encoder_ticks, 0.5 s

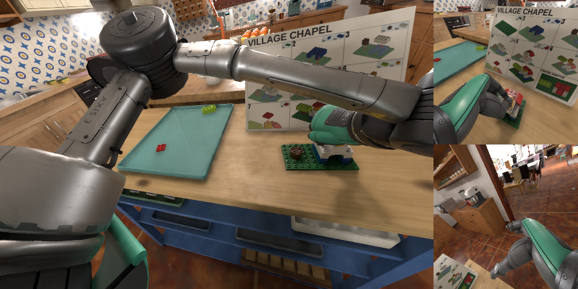R joints 43 109 31 120 -90 82 -65, 464 -318 424, 73 43 -54, 50 -86 -1, 96, tips 15 -12 123, 21 106 124, 4 106 125, -13 107 122, -28 104 102. L joints 133 21 -107 111 -115 100 -10, 573 40 94, 57 -19 -80, -33 -94 -1, 0, tips 21 -44 120, 17 -52 123, 6 -43 64, -10 -41 57, -22 -41 52. Torso joints 110. Base. Head 38 25. Camera 210 56 346, 55 56 -63, 58 -79 -19
2541,3283,2402,3408,1029,2980,1312,96,15,-12,123,21,106,124,4,106,125,-13,107,122,-28,104,102,3558,2285,831,3316,736,3188,1933,0,21,-44,120,17,-52,123,6,-43,64,-10,-41,57,-22,-41,52,110,0,0,2048,2479,2333

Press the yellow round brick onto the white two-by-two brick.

2544,3284,2404,3407,1031,2982,1311,96,15,-12,123,21,106,124,4,106,125,-13,107,122,-28,104,102,3570,2288,842,3307,755,3196,1910,0,19,-60,113,21,-33,114,6,-44,63,-10,-43,56,-21,-41,51,109,0,0,2048,2479,2333
